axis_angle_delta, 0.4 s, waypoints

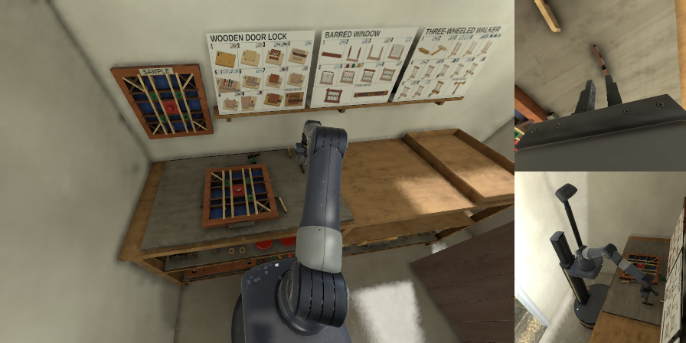R 660 -212 87, 0 0 -100, -17 -99 0, 20. Base. Head -8 48. Camera 20 141 769, 66 -10 -74, -15 -99 0

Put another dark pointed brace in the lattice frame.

position: 1.1 -1.4 -0.1; rotation: 0.00 -0.06 1.00 8.2
base: 0.0 0.0 0.0
